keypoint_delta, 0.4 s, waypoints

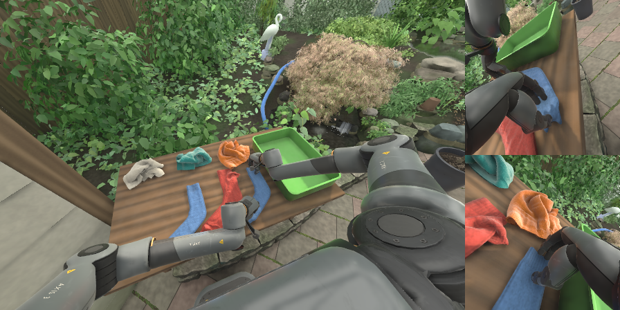R 118 681 528, 0 100 -1, -33 1 94, 36, tips 17 20 123, 26 73 125, 6 73 125, -15 73 121. L 75 678 271, -1 100 1, -58 0 -81, 32, tips 17 -25 123, 26 -72 124, 6 -73 124, -15 -74 121. Base. Camera 707, 0 73 68, 100 0 0

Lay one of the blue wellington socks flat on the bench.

R500509500501500496498500505t500500500i500500500m500500500r500500500 L500511499498500497503499505t500504501i500499501m500501501r500500500 B500500500
